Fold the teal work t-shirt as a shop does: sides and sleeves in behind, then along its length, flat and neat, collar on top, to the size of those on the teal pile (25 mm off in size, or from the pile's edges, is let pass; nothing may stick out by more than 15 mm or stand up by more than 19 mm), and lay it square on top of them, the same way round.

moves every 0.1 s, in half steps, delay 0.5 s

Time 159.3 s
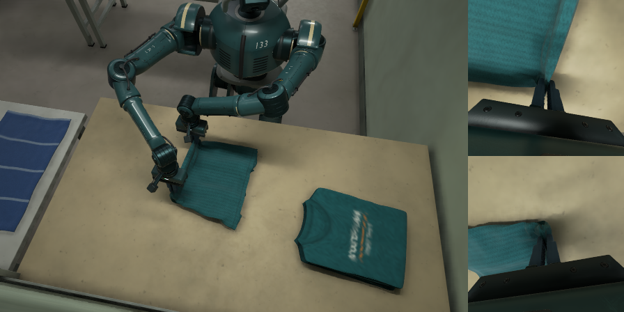C562 R447768357499599487404503526006e409693426 L462769410501600497404502526007e530688397

R538460490500500498500 L540462490
R538460488e526478492 L538460490
R538462488499500496500e523478493 L538460492502500500500
R538462488497500495500 L538460490
R538460488495500493500 L538460490502500498500
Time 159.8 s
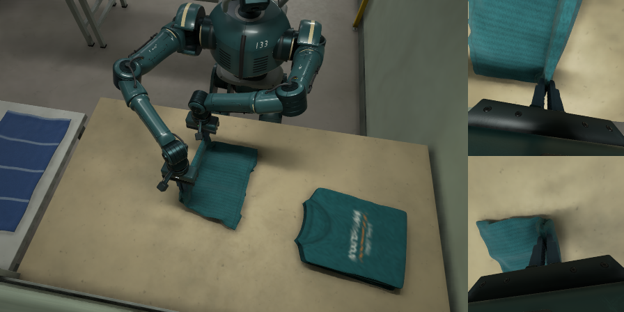C562 R458757354500599487404504526006e416688422 L473758407500600499404501526007e543681393

R538458490495500493500 L538460490
R538458490497500495500 L538460492
R538458490497500495500 L538460492502500500500
R538460490497500493500 L538460490
R536460489495502493500 L538460490502500498500
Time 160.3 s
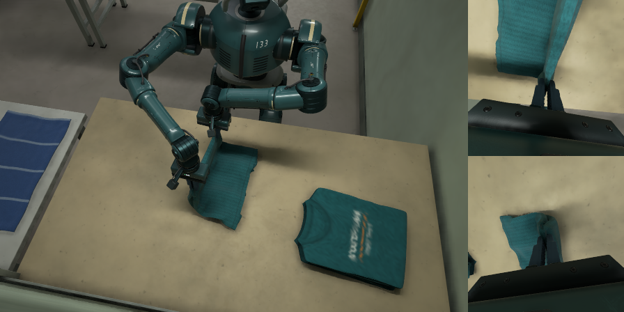C562 R469747351503599486404507526006e423683419 L484747404500600500404500526007e556674392

R538460488495500493500 L538460490
R538460488497500495500 L540460490
R540460490497500495500 L540460490502500500500
R538462490495500493500 L540462492
R538462490495500493500 L540462492502500498500
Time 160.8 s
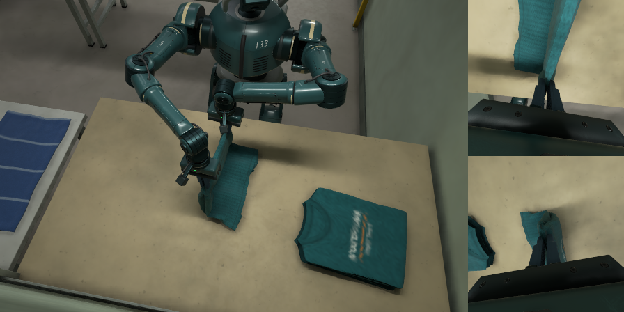C562 R479735348509598482404513526006e428680418 L494736401500600502404499526007e568670393

R540462490495502493500 L540462490
R542462488493502491500 L542462488500500498500
R542462488491502491500 L542462490501500496500
R542464488491502491500 L540464490501500496500
R542464488491502491500 L542464490
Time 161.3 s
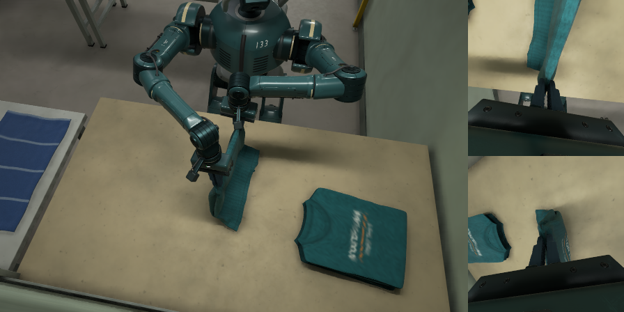C562 R490725345514597479405519526006e435676416 L505726398500600503404500526007e579666395

R542464488493502491500 L544464491498500498500
R544464489493502491500 L544464491499500496500
R544464489491502491500 L542464490
R543464486491502491500 L544464491501500496500
R543464486491502491500 L544466491
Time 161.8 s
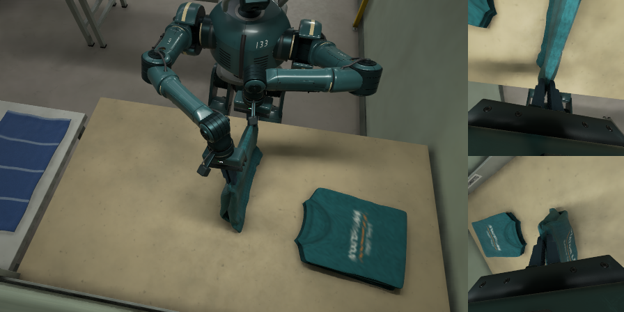C562 R501714342521594473407528526006e443673416 L516715395503600503404502527007e589664399

R544466489491502491500 L544466489498500498500
R540468490493502493500 L540470490498500498500
R534474491493502493500 L533474493501500496500e519486521
R526480492 L525480494e513480522
R515486494497500495500 L519486497e511484518
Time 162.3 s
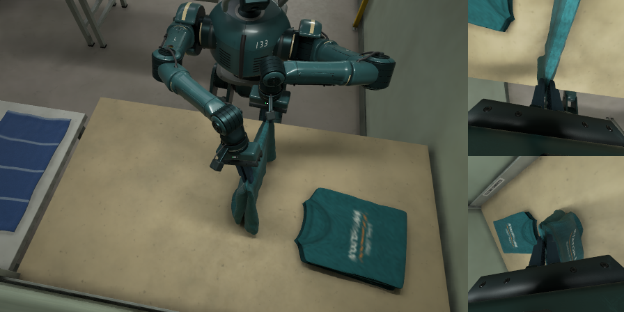C562 R513705339528590466411537525006e451671415 L528706393505600502404504527007e598663403

R509492497 L510492500
hold
hold
hold
hold
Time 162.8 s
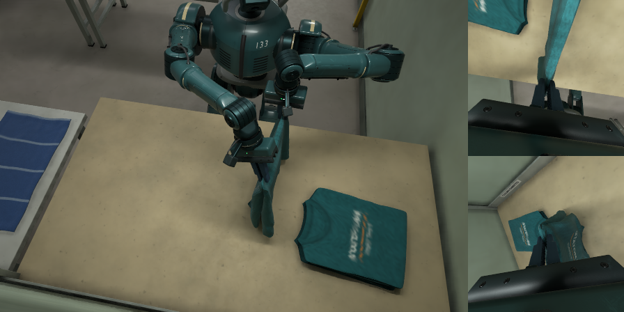C562 R523697337533586461414544524006e460670416 L538698390507600502404507527007e604660408

L500500500
hold
hold
hold
hold
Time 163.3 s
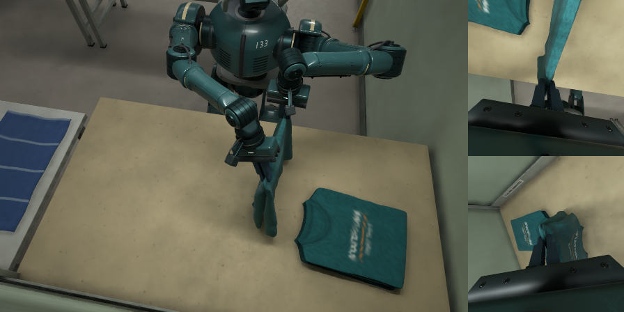C562 R524696337534585461414546523006e461669416 L539697390508600502404507527007e605659409

hold
hold
hold
hold
hold
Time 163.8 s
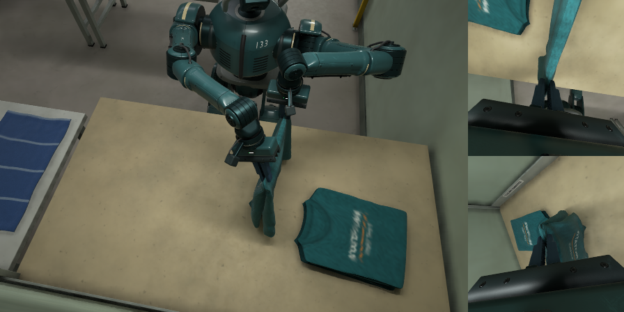C562 R524696337534585461414545523006e461669416 L539697390508600502404507527007e605659409

hold
hold
hold
hold
hold
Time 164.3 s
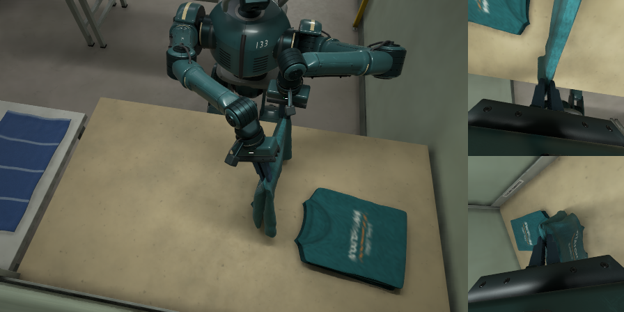C562 R524696337534585461414545523006e461669416 L539697390508600502404507527007e605659409

hold
hold
hold
hold
R500490500 L500490500
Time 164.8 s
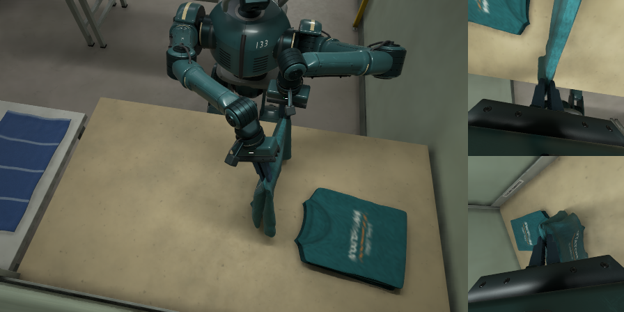C562 R524696337534585461414545523006e461669416 L539697390508600502404507527007e605659409

R500480500 L500480502
R500476500 L500476502
R500480500 L500478502e496482512
R494490501500500502500 L491488503e494480511
R483498504501500506500 L483500505500500502500e491484507
R469506505505500509500 L472508508
R462512508506498511500 L462512508501500504500
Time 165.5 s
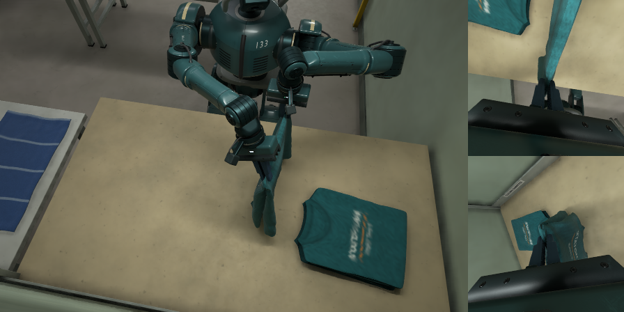C562 R524694337534585461414546523006e462669417 L539695390508600502404507527007e605658410

R454516511508498513500 L454516511
R448518512510498514500 L450518513501500504500
R448518512510498514500 L447518514501500506500
R448522512508500511500 L448520512
R450524513508500511500 L448524512501500504500
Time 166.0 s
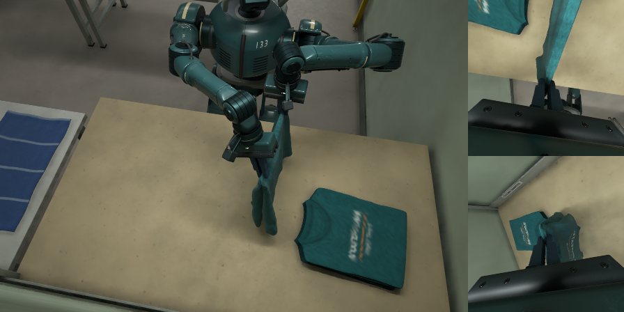C562 R521692337531587462412542524006e462667417 L536693391507600502404506527007e602654411

R448524512509498509500 L448526512501500504500
R452526513507498509500 L452526513501500504500e467496491
R452528511505500509500 L454526511501500504500
R454530511505500507500 L454530511499500504500e466510483
R456534511505500507500 L456534511499500504500
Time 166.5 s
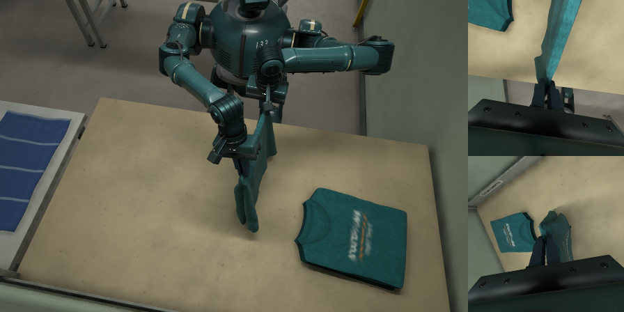C562 R507697341521593470408529525006e455667417 L522698394503600503404502527007e593653407

R456536509505500507500 L456534511
R456534509503500507500 L458534512499500504500
R458536512503500507500 L458536510
R458538512505500507500 L458538510
R458540510505498507500 L458538510501502504500
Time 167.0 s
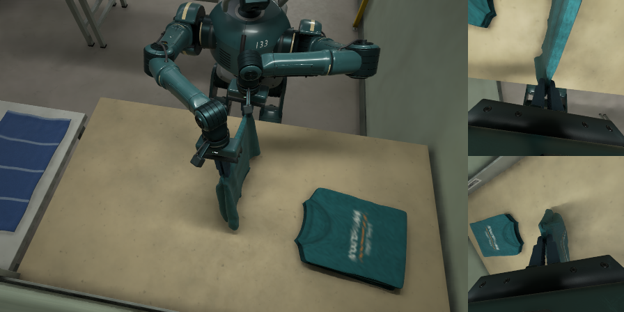C562 R494705344514596476406520526006e444669417 L509706397500600503404499526007e583654403

R458540510505498507500 L458540510
R460538510505500507500 L460540510499500504500
R460538512505500507500 L460538510499500504500
R462540512503500507500e477504507 L462538510501500506500
R462540510503500507500 L462540510501500506500
